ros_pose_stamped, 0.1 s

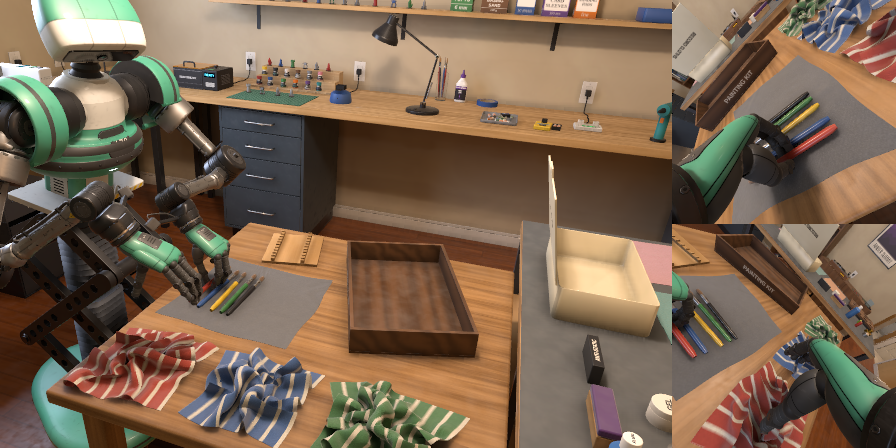R 464 -298 871, 0 1 -100, 94 34 1, 96, tips 15 -12 123, 21 106 124, 4 106 125, -13 107 122, -28 104 102. L 415 -71 759, 0 -1 -100, -100 2 0, 8, tips 15 -35 124, 24 -58 125, 6 -58 124, -10 -41 58, -22 -41 52. Base. Camera 1040 -1003 1425, -29 86 -42, 94 34 4
right_pose: {position: {x: 0.4640, y: -0.2980, z: 0.8711}, orientation: {x: -0.572, y: -0.820, z: -0.005, w: 0.002}}
right_gripper: {position: 0.0960}
right_thumb: {thumb_x: 0.0149, thumb_y: -0.0120, thumb_z: 0.1231}
right_index: {index_x: 0.0211, index_y: 0.1056, index_z: 0.1242}
right_middle: {middle_x: 0.0039, middle_y: 0.1063, middle_z: 0.1253}
right_ring: {ring_x: -0.0125, ring_y: 0.1067, ring_z: 0.1216}
right_little: {little_x: -0.0282, little_y: 0.1044, little_z: 0.1022}
left_pose: {position: {x: 0.4153, y: -0.0713, z: 0.7592}, orientation: {x: 0.700, y: -0.714, z: 0.003, w: 0.002}}
left_gripper: {position: 0.0084}
left_thumb: {thumb_x: 0.0150, thumb_y: -0.0349, thumb_z: 0.1239}
left_index: {index_x: 0.0237, index_y: -0.0584, index_z: 0.1246}
left_middle: {middle_x: 0.0060, middle_y: -0.0583, middle_z: 0.1244}
left_ring: {ring_x: -0.0099, ring_y: -0.0413, ring_z: 0.0576}
left_little: {little_x: -0.0217, little_y: -0.0409, little_z: 0.0520}
base: {forward: 0.0000, left: 0.0000, turn_left: 0.000}

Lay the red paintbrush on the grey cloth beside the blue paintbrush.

right_pose: {position: {x: 0.4642, y: -0.2978, z: 0.8713}, orientation: {x: -0.572, y: -0.820, z: -0.005, w: 0.002}}
left_pose: {position: {x: 0.4134, y: -0.0703, z: 0.7589}, orientation: {x: 0.700, y: -0.714, z: 0.003, w: 0.002}}
left_gripper: {position: 0.0068}
left_thumb: {thumb_x: 0.0150, thumb_y: -0.0339, thumb_z: 0.1239}
left_index: {index_x: 0.0236, index_y: -0.0574, index_z: 0.1246}
left_middle: {middle_x: 0.0060, middle_y: -0.0573, middle_z: 0.1244}
left_ring: {ring_x: -0.0104, ring_y: -0.0408, ring_z: 0.0584}
left_little: {little_x: -0.0210, little_y: -0.0411, little_z: 0.0527}
base: {forward: 0.0000, left: 0.0001, turn_left: 0.000}
